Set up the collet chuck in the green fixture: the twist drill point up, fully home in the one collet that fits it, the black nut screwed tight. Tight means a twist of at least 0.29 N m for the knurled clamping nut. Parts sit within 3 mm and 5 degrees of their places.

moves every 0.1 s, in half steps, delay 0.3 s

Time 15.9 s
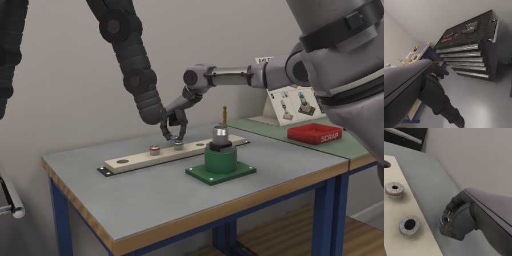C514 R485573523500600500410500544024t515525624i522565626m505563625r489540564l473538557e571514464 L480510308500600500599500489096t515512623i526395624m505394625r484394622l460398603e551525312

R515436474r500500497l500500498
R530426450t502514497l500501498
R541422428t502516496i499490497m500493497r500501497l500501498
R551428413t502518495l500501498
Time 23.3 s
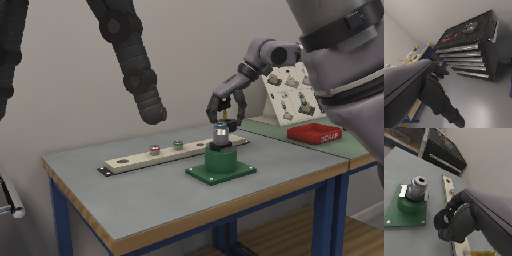C514 R525552491500600501400500491044t515516624i523576626m505575625r488541558l473539553e631500494 L480510308500600500599500489096t515512623i526395624m505394625r484394622l460398603e551525312

R477498414500476500500
R484522441500482500500
R495530474500488500500
R499520494500494500500
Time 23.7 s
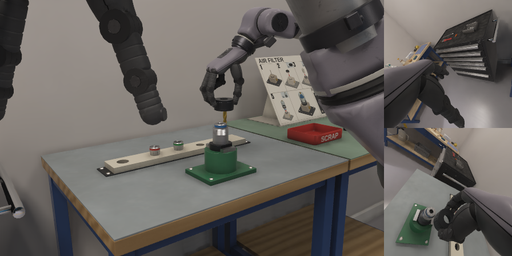C514 R521537474500600500405500469044t515516624i523576626m505575625r488542557l472540551e622507491 L480510308500600500599500489096t515512623i526395624m505394625r484394622l460398603e551525312

hold
hold
hold
hold
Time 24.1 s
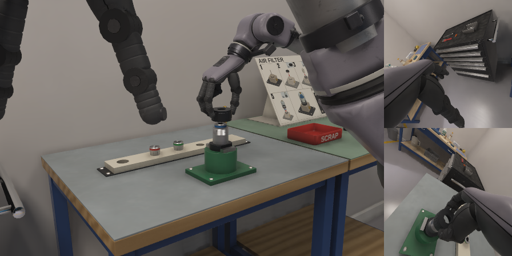C514 R519542466500600501408500460044t515516624i523576626m505575625r488542557l472540551e617520481 L480510308500600500599500489096t515512623i526395624m505394625r484394622l460398603e551525312

hold
R496508502496500499500
R497518504494500499500
R496520502
R500520500
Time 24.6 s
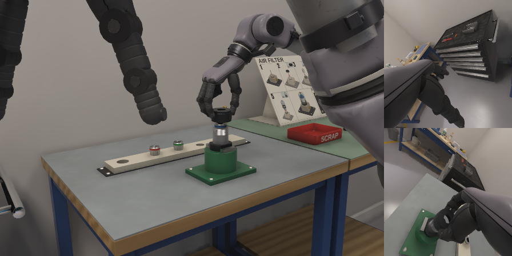C514 R519542466500600501408500460044t515516624i523576626m505575625r488542557l472540551e617521481 L480510308500600500599500489096t515512623i526395624m505394625r484394622l460398603e551525312

R500516498
R500510500500506500500
R500506502500538500500
R500502502500572500500
